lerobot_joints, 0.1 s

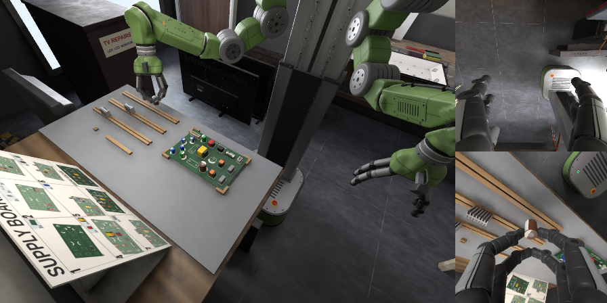R joints 39 -15 62 68 142 143 -37, 449 -402 97, 24 19 -95, -62 78 0, 16, tips 19 -15 146, 18 16 146, -18 5 142, -18 -5 142. L joints 32 -36 84 68 69 -158 127, 370 378 118, 0 0 -100, 0 -100 0, 126, tips 18 74 147, 18 -74 147, -18 -74 147, -18 74 147. Torso joints 770. Base. Camera 844 175 579, -56 -33 -76, -57 82 5
{"right_j1.pos": 39.4, "right_j2.pos": -14.5, "right_j3.pos": 62.0, "right_j4.pos": 68.4, "right_j5.pos": 142.2, "right_j6.pos": 143.5, "right_j7.pos": -37.1, "right_grip.pos": 12, "right_thumb_x.pos": 18.6, "right_thumb_y.pos": -15.4, "right_thumb_z.pos": 145.9, "right_index_x.pos": 18.4, "right_index_y.pos": 16.2, "right_index_z.pos": 145.6, "right_middle_x.pos": -18.4, "right_middle_y.pos": 5.1, "right_middle_z.pos": 142.4, "right_ring_x.pos": -18.4, "right_ring_y.pos": -5.2, "right_ring_z.pos": 142.1, "left_j1.pos": 32.0, "left_j2.pos": -35.8, "left_j3.pos": 84.5, "left_j4.pos": 67.8, "left_j5.pos": 68.7, "left_j6.pos": -158.0, "left_j7.pos": 126.7, "left_grip.pos": 100, "left_thumb_x.pos": 18.4, "left_thumb_y.pos": 74.0, "left_thumb_z.pos": 146.6, "left_index_x.pos": 18.4, "left_index_y.pos": -74.1, "left_index_z.pos": 146.5, "left_middle_x.pos": -18.4, "left_middle_y.pos": -74.1, "left_middle_z.pos": 146.5, "left_ring_x.pos": -18.4, "left_ring_y.pos": 74.1, "left_ring_z.pos": 146.5, "t1.pos": 769.7, "forward.pos": 0.0, "left.pos": 0.0, "turn_left.pos": 0.0}

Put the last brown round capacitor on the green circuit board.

{"right_j1.pos": 32.3, "right_j2.pos": -18.1, "right_j3.pos": 66.5, "right_j4.pos": 67.1, "right_j5.pos": 139.9, "right_j6.pos": 147.1, "right_j7.pos": -46.4, "right_grip.pos": 1, "right_thumb_x.pos": 18.5, "right_thumb_y.pos": 6.9, "right_thumb_z.pos": 135.2, "right_index_x.pos": 18.4, "right_index_y.pos": -14.6, "right_index_z.pos": 129.9, "right_middle_x.pos": -18.4, "right_middle_y.pos": -14.4, "right_middle_z.pos": 130.6, "right_ring_x.pos": -18.4, "right_ring_y.pos": 14.9, "right_ring_z.pos": 131.3, "left_j1.pos": 32.1, "left_j2.pos": -35.8, "left_j3.pos": 84.5, "left_j4.pos": 67.8, "left_j5.pos": 68.7, "left_j6.pos": -158.0, "left_j7.pos": 126.7, "left_grip.pos": 100, "left_thumb_x.pos": 18.4, "left_thumb_y.pos": 74.0, "left_thumb_z.pos": 146.6, "left_index_x.pos": 18.4, "left_index_y.pos": -74.1, "left_index_z.pos": 146.5, "left_middle_x.pos": -18.4, "left_middle_y.pos": -74.1, "left_middle_z.pos": 146.5, "left_ring_x.pos": -18.4, "left_ring_y.pos": 74.1, "left_ring_z.pos": 146.5, "t1.pos": 769.7, "forward.pos": 0.0, "left.pos": 0.1, "turn_left.pos": 0.0}
